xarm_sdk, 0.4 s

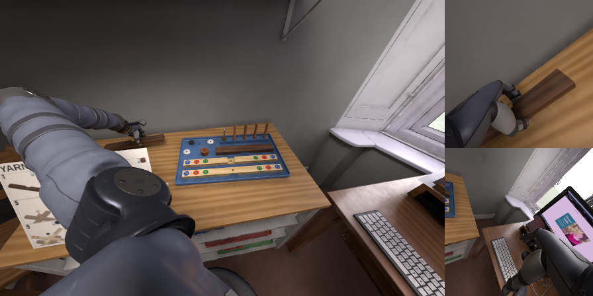R 480 -200 362, 0 0 -100, 100 6 0, 96, tips 15 -12 123, 21 106 124, 4 106 125, -13 107 122, -28 104 102. L 216 826 48, 0 0 -100, -56 -83 0, 38, tips 15 -21 124, 24 -74 125, 6 -74 126, -10 -42 56, -22 -41 51. Base. Head 46 44. Camera 107 60 593, 50 52 -69, 72 -69 0
right.set_servo_cartesian([480.2, -199.9, 361.9, 180.0, 0.0, 93.7])
right.set_gripper_position(850)
right.move_thumb(15.0, -12.0, 123.1)
right.move_index(21.1, 105.7, 124.2)
right.move_middle(4.0, 106.3, 125.3)
right.move_ring(-12.5, 106.7, 121.6)
right.move_little(-28.1, 104.4, 102.2)
left.set_servo_cartesian([215.8, 825.7, 48.3, 179.8, 0.1, -34.0])
left.set_gripper_position(334)
left.move_thumb(15.1, -21.1, 124.4)
left.move_index(24.0, -73.8, 125.3)
left.move_middle(5.7, -73.9, 125.8)
left.move_ring(-9.9, -42.0, 56.3)
left.move_little(-21.6, -41.3, 51.0)
base.move(0.0, 0.0, 0.0)
head.move(46.0, 43.7)

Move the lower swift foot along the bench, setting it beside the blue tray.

right.set_servo_cartesian([480.2, -200.3, 361.8, 180.0, -0.1, 93.7])
left.set_servo_cartesian([220.0, 814.4, 59.4, 179.9, 0.2, -34.0])
left.set_gripper_position(205)
left.move_thumb(19.1, -57.1, 112.3)
left.move_index(21.9, -54.1, 120.5)
left.move_middle(6.1, -55.2, 119.4)
left.move_ring(-10.4, -41.5, 56.9)
left.move_little(-21.3, -41.3, 50.9)
